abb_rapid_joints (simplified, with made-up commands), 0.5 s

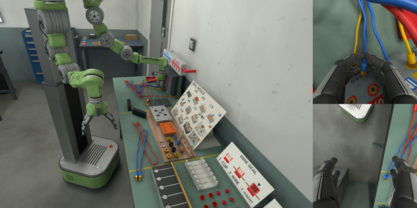R joints 34 -20 69 61 56 -143 -13, 407 -419 187, 0 0 -100, 82 57 0, 126, tips 18 -74 147, 18 74 147, -18 74 147, -18 -74 147. L joints 24 23 20 40 16 -97 -80, 526 461 34, -6 23 -97, -4 97 23, 0, tips 19 4 148, 18 -8 148, -18 -16 147, -18 13 146. Torso joints 822. Base. Camera 801 -1021 756, -17 83 -52, 97 24 6
T_ROB_R: MoveAbsJ [34.4,-19.7,68.8,61.2,55.9,-142.6,-13.3], v10, fine, tool0;
T_ROB_R: g_MoveTo 126.1;
T_ROB_R: Set_thumb [18.4,-73.8,146.7];
T_ROB_R: Set_index [18.4,73.7,146.7];
T_ROB_R: Set_middle [-18.4,73.7,146.7];
T_ROB_R: Set_ring [-18.4,-73.6,146.7];
T_ROB_L: MoveAbsJ [24.0,22.6,20.2,40.0,15.6,-97.0,-80.0], v10, fine, tool0;
T_ROB_L: g_MoveTo 0.0;
T_ROB_L: Set_thumb [18.6,4.2,148.1];
T_ROB_L: Set_index [18.4,-8.1,148.3];
T_ROB_L: Set_middle [-18.4,-15.8,146.8];
T_ROB_L: Set_ring [-18.4,12.6,146.4];
Set_torso [821.9];
Set_base [0.0,0.0,0.0];

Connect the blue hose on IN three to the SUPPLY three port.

T_ROB_L: MoveAbsJ [23.3,18.5,24.6,43.3,18.2,-102.7,-78.4], v50, fine, tool0;
T_ROB_L: g_MoveTo 0.1;
T_ROB_L: Set_thumb [18.6,-22.4,130.8];
T_ROB_L: Set_index [18.4,30.5,121.7];
T_ROB_L: Set_middle [-18.4,19.5,127.0];
T_ROB_L: Set_ring [-18.4,-21.7,126.6];
Set_base [-0.1,-0.1,0.0];
